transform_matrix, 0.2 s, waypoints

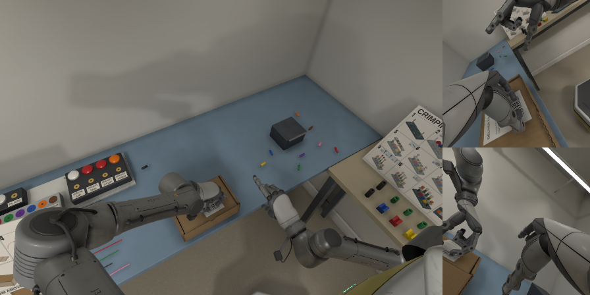R 457 -139 163, 84 -3 -54, 54 -2 84, 73, tips 9 -10 133, 16 112 134, 7 47 80, -11 43 71. L 533 2 73, -7 0 -100, -1 100 1, 12, tips 17 -31 121, 18 -71 121, 7 -47 77, -11 -44 69. Base. Camera 194 191 927, 52 -33 -79, -53 -85 2
right matrix: 0.036 0.543 0.839 0.457 0.999 -0.019 -0.030 -0.139 0.000 0.840 -0.543 0.163; gripper: 0.073; thumb: 0.009 -0.010 0.133; index: 0.016 0.112 0.134; middle: 0.007 0.047 0.080; ring: -0.011 0.043 0.071
left matrix: -0.997 -0.014 -0.072 0.533 -0.014 1.000 0.004 0.002 0.072 0.005 -0.997 0.073; gripper: 0.012; thumb: 0.017 -0.031 0.121; index: 0.018 -0.071 0.121; middle: 0.007 -0.047 0.077; ring: -0.011 -0.044 0.069
base: 0.000 0.000 0.000

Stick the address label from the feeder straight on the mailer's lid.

right matrix: 0.036 0.542 0.840 0.457 0.999 -0.018 -0.031 -0.139 -0.001 0.840 -0.542 0.163; thumb: 0.008 -0.010 0.133; index: 0.016 0.113 0.134
left matrix: -0.997 -0.015 -0.072 0.539 -0.015 1.000 0.004 0.012 0.072 0.005 -0.997 0.099; gripper: 0.014; thumb: 0.015 -0.026 0.128; index: 0.017 -0.077 0.129; middle: 0.007 -0.047 0.076; ring: -0.011 -0.044 0.068
